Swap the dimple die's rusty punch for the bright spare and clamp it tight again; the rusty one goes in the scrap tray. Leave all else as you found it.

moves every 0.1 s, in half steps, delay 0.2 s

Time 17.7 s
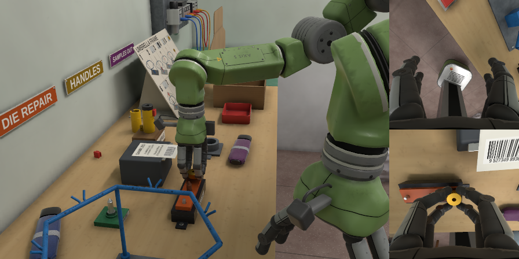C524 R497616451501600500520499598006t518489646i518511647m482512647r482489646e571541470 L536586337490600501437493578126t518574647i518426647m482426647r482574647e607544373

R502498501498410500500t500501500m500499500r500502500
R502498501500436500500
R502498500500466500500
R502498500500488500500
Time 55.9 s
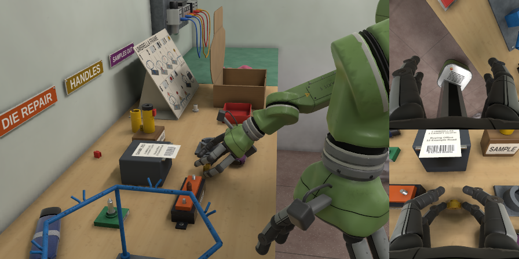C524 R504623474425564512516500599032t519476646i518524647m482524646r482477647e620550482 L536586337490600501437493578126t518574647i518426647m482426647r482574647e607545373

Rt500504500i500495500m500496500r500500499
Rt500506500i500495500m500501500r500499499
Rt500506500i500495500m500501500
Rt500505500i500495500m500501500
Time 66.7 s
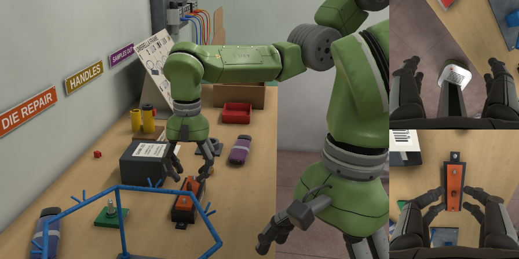C524 R495611439500600500599500484035t519475647i518525647m482526647r482474647e568545466 L536586336490600501437493578126t518574647i518426647m482426647r482574647e607545373

R500530502
R502522501
R502510501
hold
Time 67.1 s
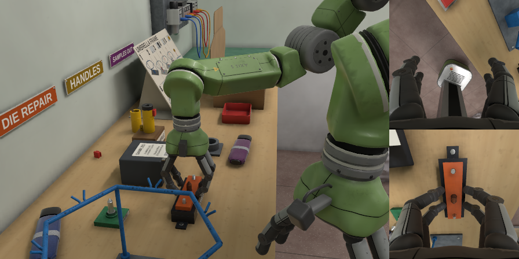C524 R495619438500600500598500480035t519475647i518525647m482526647r482474647e566546465 L536586337490599501437493578126t518574647i518426647m482426647r482574647e607545373

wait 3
R500500502t500506500i500495500m500495500r500505500
R500502502500502502500
Rt500500499i500495500m500495500r500505500
R502502501500500500500t500504498i500494498m500494498r500505498
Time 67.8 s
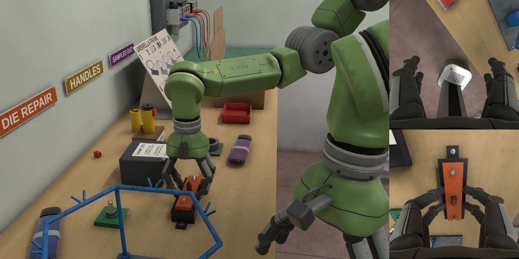C524 R495620438500600500598500481035t519475647i518525647m482526647r482474647e566546465 L536586336490600501437493578126t518574647i518426647m482426647r482574647e607545373

Rt500512496i500485495m500485495r500514495
Rt500519494i500477491m500477491r500523491
Rt500519493i500475490m500476490r500525490
R500500502
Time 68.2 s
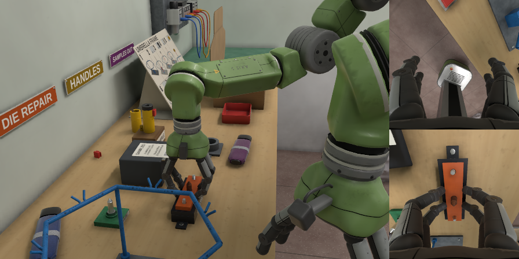C524 R495620438500600500598500480030t519477646i518523647m482523647r482477647e566546465 L536586336490599501437493578126t518574647i518426647m482426647r482574647e607545373

Rr500523491
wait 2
R500496502
R500490502
R502482500
R502472500
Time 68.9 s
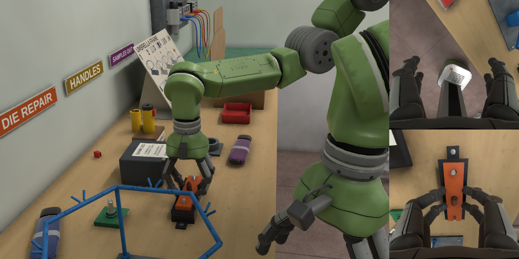C524 R495620438500600500598500480028t519478646i518522646m482522646r482478646e566546465 L536586336490600501437493578126t518574647i518426647m482426647r482574647e607545373

R502466501
R502460501
R504456499
R510452498
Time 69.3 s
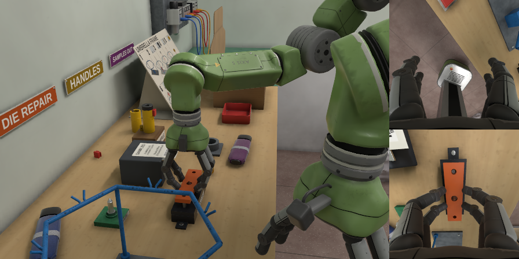C524 R495614438500600500598500480028t519478646i518522646m482522646r482478646e567546465 L536586337490600501437493578126t518574647i518426647m482426647r482574647e607545373

R532464490
R557480481
R576492474
R582496473
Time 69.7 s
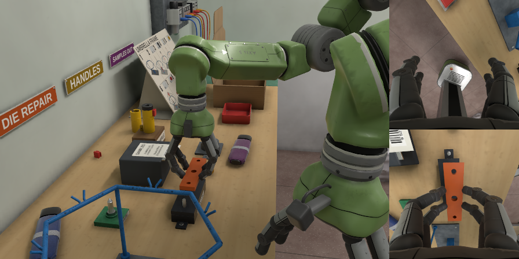C524 R498607437499600500598501480028t519478646i518522646m482522646r482478646e570545466 L536586337490600501437493578126t518574647i518426647m482426647r482574647e607545373

R580508473
R570522476
R547540484
R523554494
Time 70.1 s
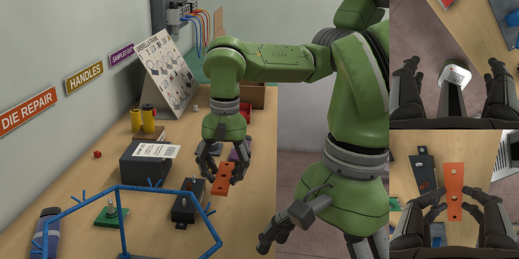C524 R514606431499600500598501480028t519478646i518522646m482522646r482478646e582548468 L536586336490600501437493578126t518574647i518426647m482426647r482574647e607545373

R506556499
R502550500
R502542501
R502534501
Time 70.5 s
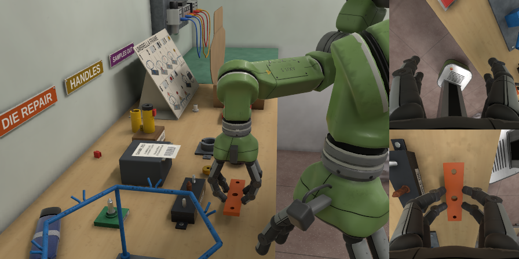C524 R520617429500600500598500480028t519478646i518522646m482522646r482478646e586550470 L536586336490600501437493578126t518574647i518426647m482426647r482574647e607545373

R502526501
R500520502
R500510502
hold
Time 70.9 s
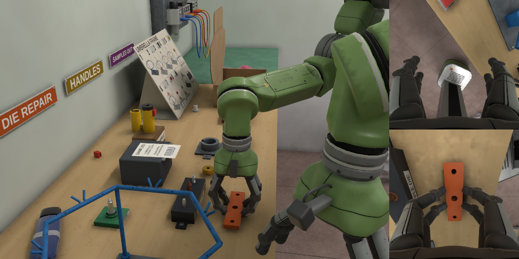C524 R521626429500600500598500480028t519478646i518522646m482522646r482478646e585551469 L536586336490599501437493578126t518574647i518426647m482426647r482574647e607545373

hold
Rt500509497i500487496m500487496r500512496
Rt500501500i500499500m500499500r500501500
R502496501t500499500i500501500m500501500r500499500
R502492501t500499500i500501500m500501500r500499500
R502468501t500498500i500502500m500502500r500499500
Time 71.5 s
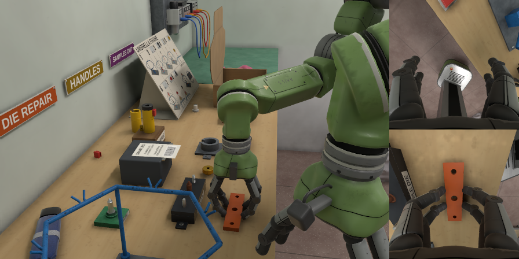C524 R520627429500600500598500480031t519477647i518524647m482523646r482477646e585551469 L536586336490600501437493578126t518574647i518426647m482426647r482574647e607545373

R502440501t500498500i500502500m500502500r500498500
R500420500502496500500t500494500i500505500m500505500r500495500
R496412501504488499500r500495500
R485424504510462499500r500496500
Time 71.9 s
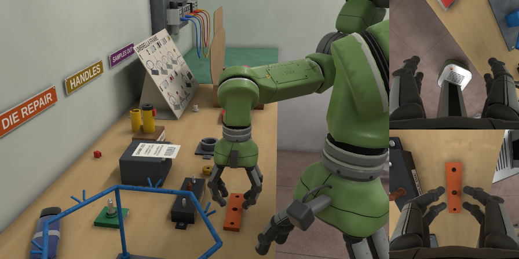C524 R520620429499600500598501480034t519475647i518525647m482525647r482476646e586551470 L536586336490600501437493578126t518574647i518426647m482426647r482574647e607545373

R473448507518438499500m500502500
R465472509523426500500
R465490509524422504500
R468500510521420509500
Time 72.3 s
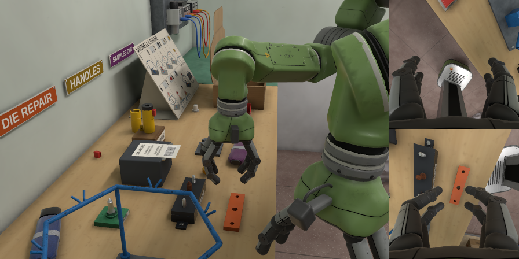C524 R516604430498600509599501513043t519470647i518529647m482530647r482470646e583547468 L536586337490600501437493578126t518574647i518426647m482426647r482574647e607545373

R468498510519420511500
R470498512518422514500
R470500512515422517500
R468500512511420520500
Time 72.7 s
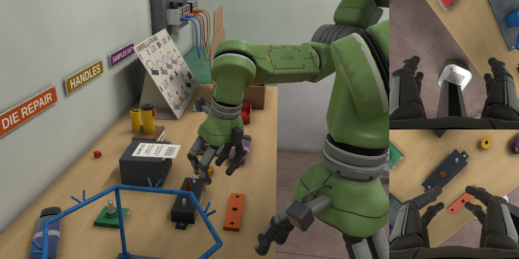C524 R508604432483597519575500566044t519470647i518530647m482530647r482470646e581545465 L536586336490600501437493578126t518574647i518426647m482426647r482574647e607545373

R469500514509422520500
R469500514507424521500
R471500514504426522500
R474500513499432521500
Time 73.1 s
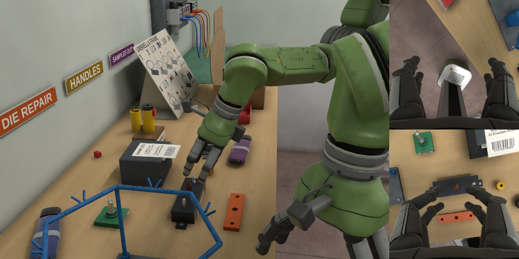C524 R500604435461592510525500597044t519470647i518530647m482530647r482470646e588547470 L536586336490600501437493578126t518574647i518426647m482426647r482574647e607545373

R476500512498442517500
R480500511498452515500
R484498508497462511500
R491498506498478507500
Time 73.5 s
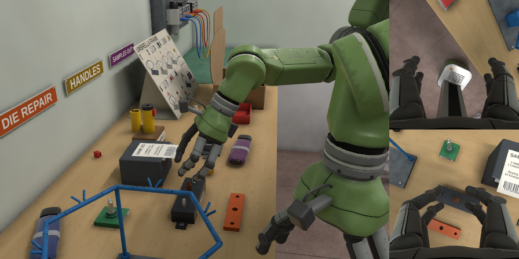C524 R494604436449586489478500598044t519470647i518530647m482530647r482470646e595548476 L536586337490599501437493578126t518574647i518426647m482426647r482574647e607545373

hold
hold
hold
hold
